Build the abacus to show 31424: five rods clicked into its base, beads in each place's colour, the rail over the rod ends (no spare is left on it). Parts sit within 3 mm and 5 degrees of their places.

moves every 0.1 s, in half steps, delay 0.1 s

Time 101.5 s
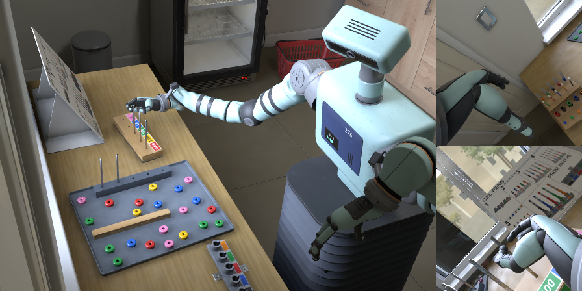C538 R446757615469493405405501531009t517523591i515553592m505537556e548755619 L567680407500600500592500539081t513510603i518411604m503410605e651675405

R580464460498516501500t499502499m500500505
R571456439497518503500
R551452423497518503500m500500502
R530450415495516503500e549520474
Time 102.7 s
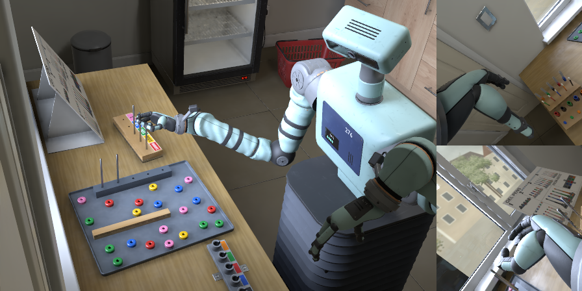C538 R455741569435487425424500565010t514523590i515555591m505537562e571772584 L567680407500600500592500539081t513510603i518411604m503410605e651674406

R465540457500512500500e479492459
R478528475500508500500e485494473
R491514489e491496487
Re495498495
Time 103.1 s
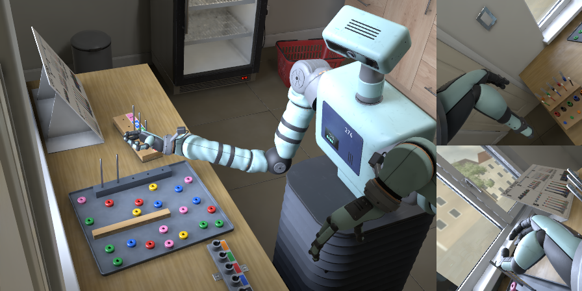C538 R447749559429485432431500572010t514523590i515555591m505537562e566770574 L567680407500600500592500539081t513510603i518411604m503410605e651674405

hold
hold
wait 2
R499498504
R498498506
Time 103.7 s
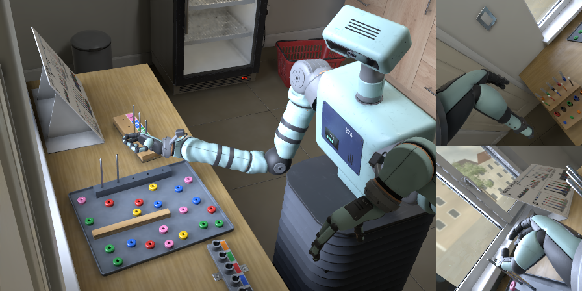C538 R447750558428486432431500572010t514523590i515555591m505537562e566770574 L567680407500600500592500539081t513510603i518411604m503410605e651674405

R500498506
hold
hold
hold
R493510488
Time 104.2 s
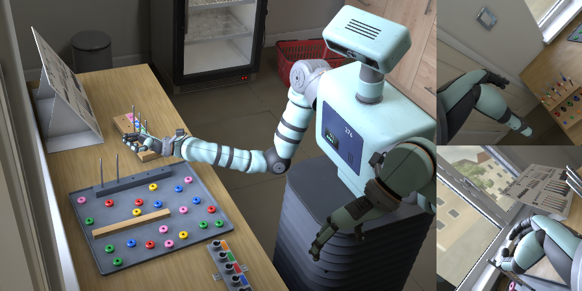C538 R447750559428486432431500572010t514523590i515555591m505537562e566770574 L567680407500600500592500539081t513510603i518411604m503410605e651674405

R485522473
R479526465
R475526464
R478516469
